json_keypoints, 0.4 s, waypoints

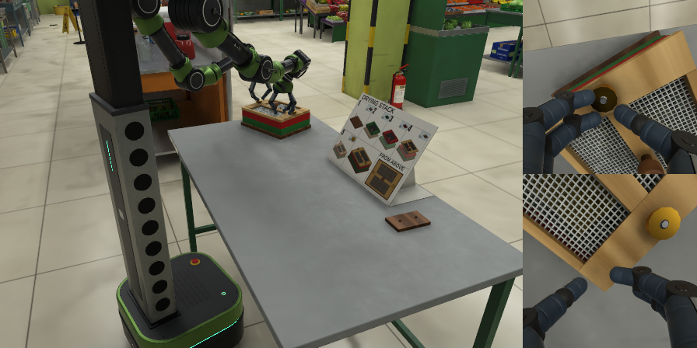R 624 58 129, 0 0 -100, 83 -55 0, 34, tips 0 -32 146, 12 9 140, -12 30 146. L 669 293 125, -1 0 -100, 88 -47 -1, 14, tips 0 13 140, 12 -23 145, -12 -15 143. Base. Camera -499 -1351 746, 51 72 -46, 81 -58 -1
{"right": {"points": [624.5, 57.6, 249.5, 601.9, 72.8, 129.5, 646.9, 42.9, 129.4], "thumb": [0.0, -31.7, 145.5], "index": [11.5, 8.5, 140.4], "middle": [-11.5, 30.3, 146.4]}, "left": {"points": [670.1, 292.5, 244.8, 684.6, 284.7, 124.7, 654.2, 300.9, 124.9], "thumb": [0.0, 12.5, 140.0], "index": [11.5, -23.1, 145.2], "middle": [-11.5, -15.1, 143.2]}, "base": [0.0, 0.0, 0.000]}

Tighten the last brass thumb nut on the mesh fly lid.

{"right": {"points": [642.8, 58.3, 258.5, 623.4, 84.0, 138.6, 662.4, 33.7, 138.4], "thumb": [0.0, -31.2, 145.5], "index": [11.5, 29.1, 146.1], "middle": [-11.5, 30.1, 146.6]}, "left": {"points": [667.6, 291.6, 256.9, 694.1, 281.0, 136.8, 640.6, 303.3, 137.0], "thumb": [0.0, 27.9, 145.2], "index": [11.5, -26.5, 146.4], "middle": [-11.5, -27.1, 146.5]}, "base": [0.2, -0.1, -0.001]}
